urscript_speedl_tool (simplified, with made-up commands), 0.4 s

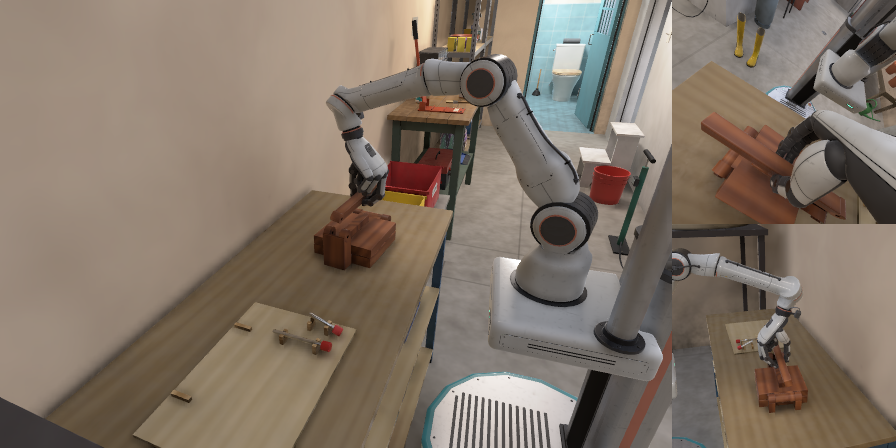R 65 540 1212, -28 94 17, 83 33 -46, 24, tips 22 44 176, 34 89 178, 10 90 178, -14 61 79, -31 60 72. Base. Camera 710, -1 47 88, 100 3 0

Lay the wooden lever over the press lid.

speedl(in_tool([-0.004, 0.009, 0.026, 0.02, 0.00, 0.00]), a=5)
rq_move(237)
set_thumb([0.000, 0.000, 0.000])
set_index([0.000, 0.000, 0.000])
set_middle([0.000, 0.000, 0.000])
set_ring([0.000, 0.000, 0.000])
set_little([0.000, 0.000, 0.000])
set_base([0.000, 0.000, 0.000])
